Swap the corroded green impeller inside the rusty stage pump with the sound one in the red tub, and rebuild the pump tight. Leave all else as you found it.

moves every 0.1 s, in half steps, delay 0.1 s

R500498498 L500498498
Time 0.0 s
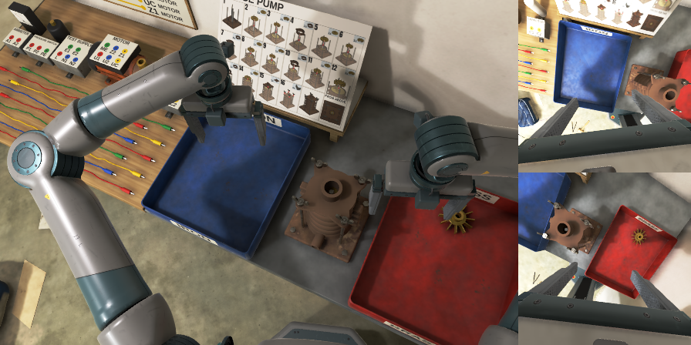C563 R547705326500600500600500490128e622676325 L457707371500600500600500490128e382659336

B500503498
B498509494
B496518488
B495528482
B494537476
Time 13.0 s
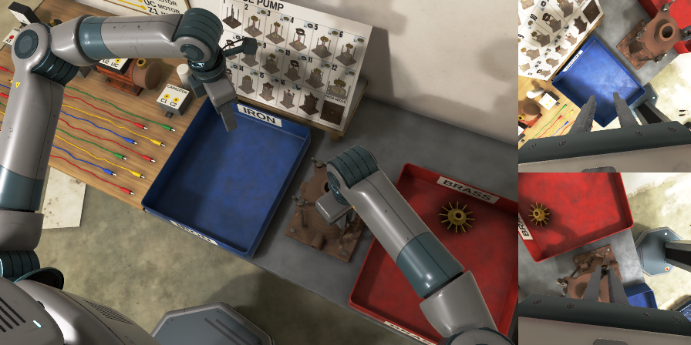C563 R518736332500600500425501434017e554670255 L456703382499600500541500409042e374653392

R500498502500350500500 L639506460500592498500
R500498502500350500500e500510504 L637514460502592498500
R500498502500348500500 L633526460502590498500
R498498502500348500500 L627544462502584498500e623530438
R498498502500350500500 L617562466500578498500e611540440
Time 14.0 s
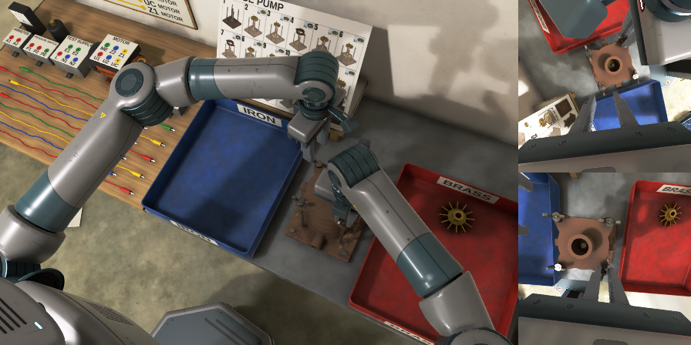C563 R518736333500600500590500457017e554673257 L504721368499600500437499422042e420665373

R536420497502512500500 L502538498500508498500
R576424487500530500500 L498520498
R612444480500542500500 L498510498
R638474474500552498500 L498506498
R650502474500558498500e513506448
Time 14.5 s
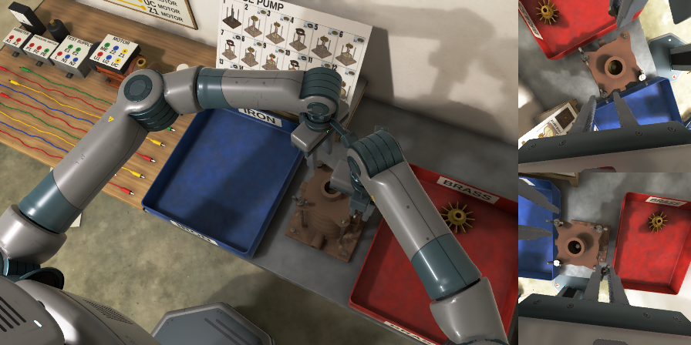C563 R528724332500600500588500453017e555668252 L505729368499600500432500427042e421669374

R650528474500562498500
R646550476500566498500
R634576476500568498500
R620598480500570496500
R600620481500568496500
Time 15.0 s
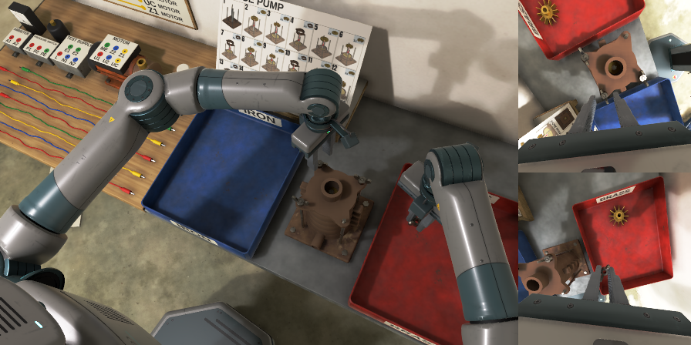C563 R558729327499600500560500420017e557672243 L505730368500600500432500427042e420670374

R580636485500566496500
R560646489502562498500e504564500
R544652491502558498500e500566504
R528648494502550498500e498566512
R516636496500540498500e494562512
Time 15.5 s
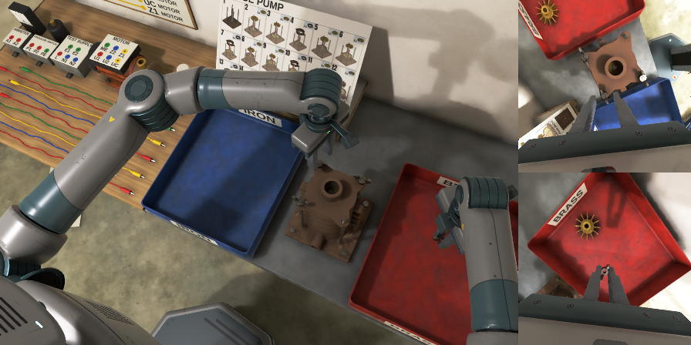C563 R575756324499600500520500402016e558684241 L505730368500600500432500427042e420670374

R508608498500526498500e494550514
R502578498502516498500
R498548500
R496526500
hold
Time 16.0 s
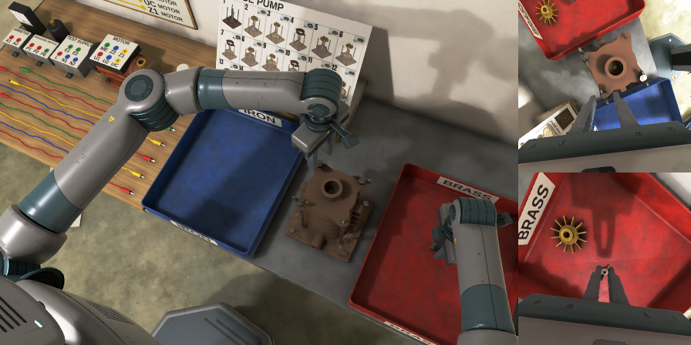C563 R577777324500600500500500400016e558693242 L505730368500600500432500427042e420670374

hold
hold
hold
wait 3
R496496500 L492496498
hold
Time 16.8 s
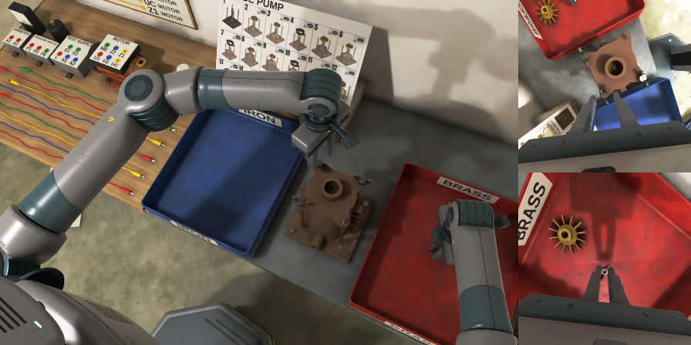C563 R577779324500600500500500400016e558694242 L505730368500600500432500427042e420670374

hold
R496496500
hold
hold
R496514500 L496508502500504498500
R498530502498500500500 L496518504500508498500
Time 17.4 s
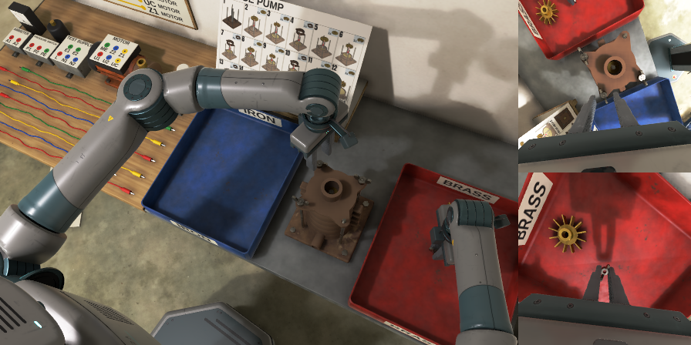C563 R577779324500600500500500400016e558693242 L505729368500600500432500427042e420670374

R498540500 L496526504
R498536502 L502526502
R498522500 L526518490
L550508481
L564502495
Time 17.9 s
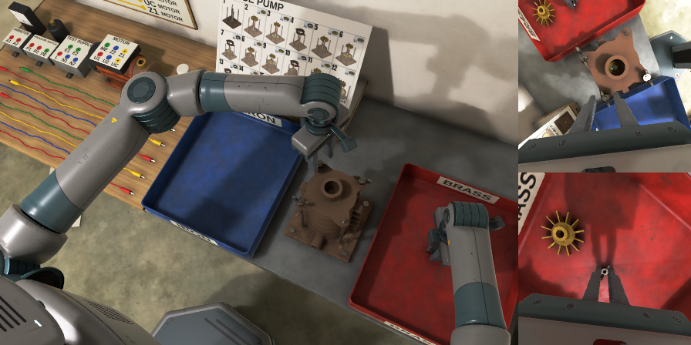C563 R577785325500600499500499400016e557697244 L507734368500600500429500429042e420672374

L562500523
R498502498500500500500 L533500556
L499498576
L459498575
L429498557e435498561
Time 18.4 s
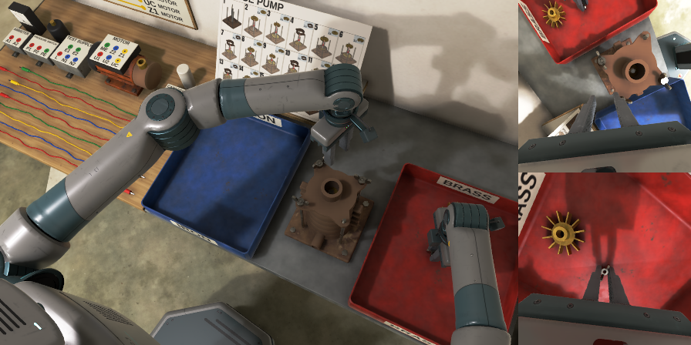C563 R577785325500600500500500400016e557697244 L515734375500600499429499429042e430674365

L420498519
L426496477
L459496439
L493498422
L533498426
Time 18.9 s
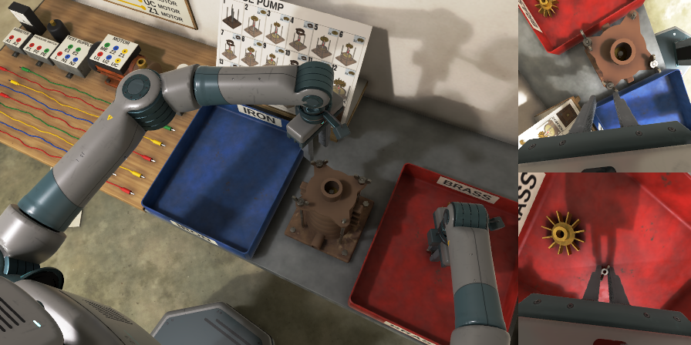C563 R577785325500600500500500400016e557697244 L503734375501600501429501429041e417673377

L563498443
L574498481
L566498521
L533498556
L499496576
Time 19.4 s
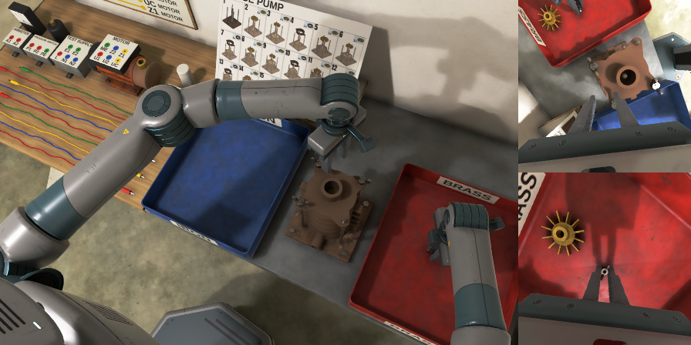C563 R577785325500600500500500400016e557697244 L515734369500600500429499429042e429674367

L459498573e466496532
L431498557
L420498519
L426498477
L457498439
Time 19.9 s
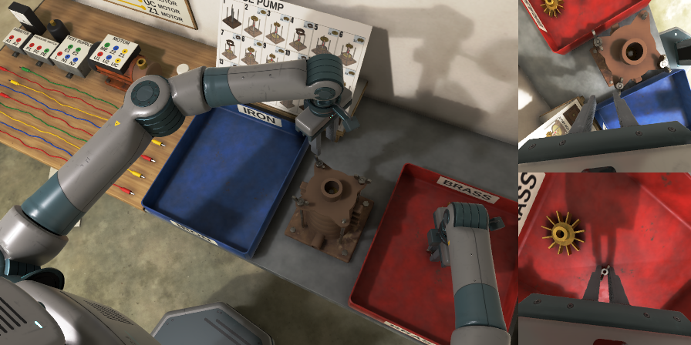C563 R577785325500600500500500400016e557697244 L506734380501600500429501429041e422673373

R498502496 L493498422
L533498424
L563496443
L574496481
L566498521
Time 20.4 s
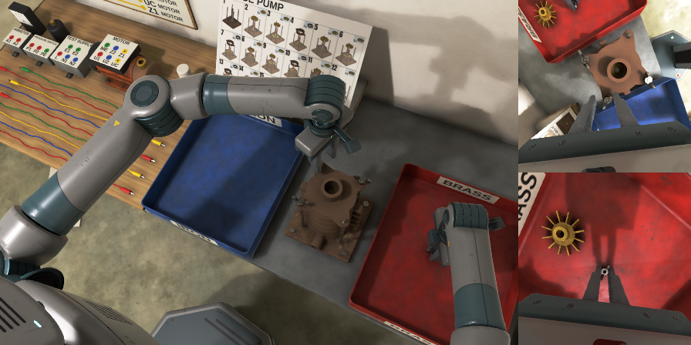C563 R577785325500600500500500400016e557697244 L509734367500600500429500429042e422673373

L533498556
L499498576e510500488
L459498573e472494530
L429498555
L420498517
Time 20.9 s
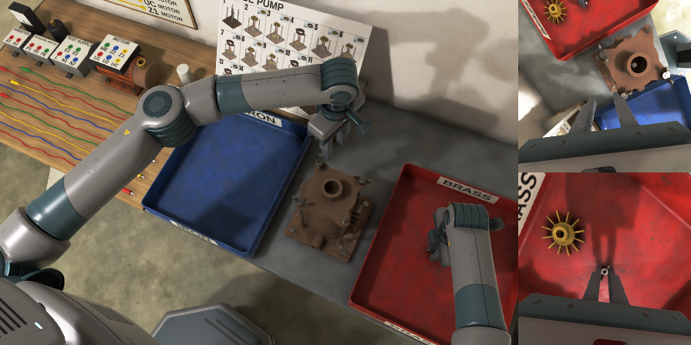C563 R577785325500600500500500400016e557697244 L513734378500600500429500429042e429673366

L426498477
L459496441
L493496422
L533498424
L563498443
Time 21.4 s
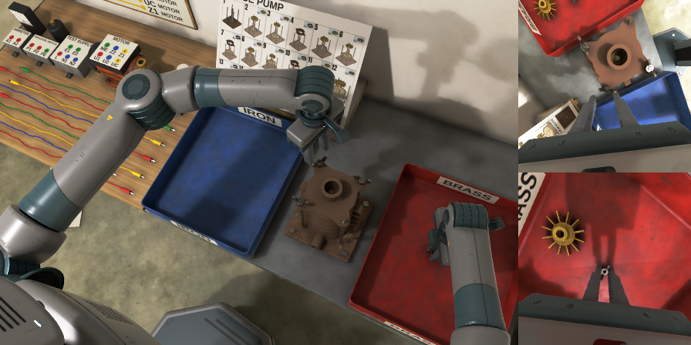C563 R577785325500600500500500400016e557697244 L505734371501600501429501429041e419673375

L572498481
L566498521
L533498556
L499498576
L459498573e468496532
